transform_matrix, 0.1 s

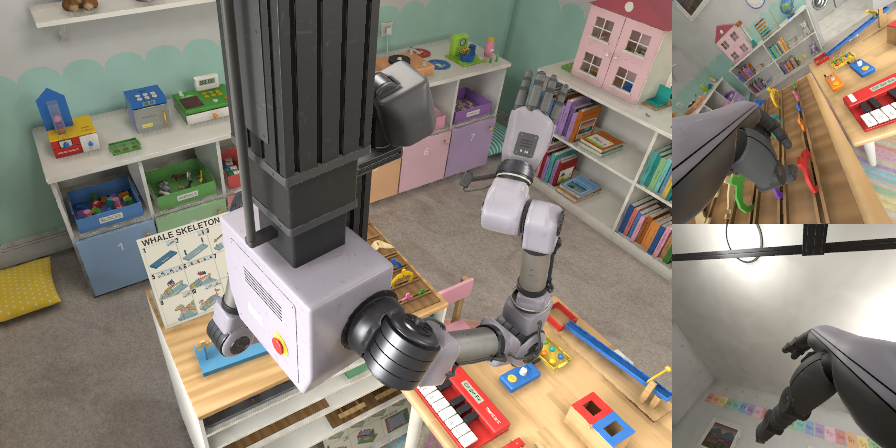R 461 -76 909, 87 49 4, -2 -3 100, 96, tips 15 -12 123, 26 105 124, 5 106 125, -16 106 122, -40 102 103. L 362 292 99, 4 0 -100, -99 -11 -4, 13, tips 15 -27 124, 22 -66 126, 5 -44 74, -11 -40 66, -27 -38 60. Base. Camera -400 -594 1388, 48 60 -64, 79 -61 2
right matrix: -0.493 -0.025 0.870 0.461 0.870 -0.029 0.492 -0.076 0.013 0.999 0.036 0.909; gripper: 0.096; thumb: 0.015 -0.012 0.123; index: 0.026 0.105 0.124; middle: 0.005 0.106 0.125; ring: -0.016 0.106 0.122; little: -0.040 0.102 0.103
left matrix: 0.111 -0.993 0.043 0.362 -0.994 -0.111 -0.005 0.292 0.009 -0.042 -0.999 0.099; gripper: 0.013; thumb: 0.015 -0.027 0.124; index: 0.022 -0.066 0.126; middle: 0.005 -0.044 0.074; ring: -0.011 -0.040 0.066; little: -0.027 -0.038 0.060
base: 0.000 0.000 0.000

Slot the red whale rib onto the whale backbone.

left matrix: 0.111 -0.993 0.042 0.361 -0.994 -0.111 -0.004 0.290 0.009 -0.042 -0.999 0.095; index: 0.022 -0.066 0.125; ring: -0.011 -0.041 0.066
